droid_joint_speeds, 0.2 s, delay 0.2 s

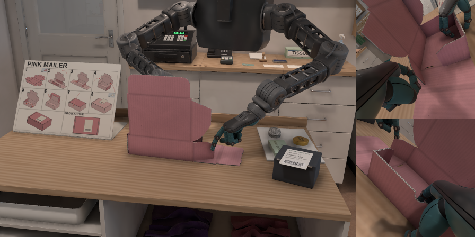R joints 63 30 -88 89 42 -49 44, 578 -34 18, -1 0 -100, 88 48 -1, 40, tips 15 20 124, 21 75 126, 3 74 125, -12 75 122. L joints 56 50 -70 79 90 -42 -30, 626 249 46, 4 -5 -100, -68 73 -7, 0, tips 33 -78 94, 28 -110 122, 6 -40 64, -10 -38 59. Torso joints 417. Base. Camera 1667 605 547, -83 -44 -34, -47 88 0

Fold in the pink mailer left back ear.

[0.00, 0.00, 0.00, 0.00, 0.01, 0.00, 0.00, 0.54, 0.000, 0.000, 0.000, 0.000, 0.000, 0.000, 0.000, 0.000, 0.000, 0.000, 0.000, 0.000, -0.08, -0.38, 0.00, 0.13, -1.19, -0.21, 1.42, 1.00, 0.000, 0.000, 0.000, 0.000, 0.000, 0.000, 0.000, 0.000, 0.000, 0.000, 0.000, 0.000, 0.000, 0.000, 0.000, 0.00]
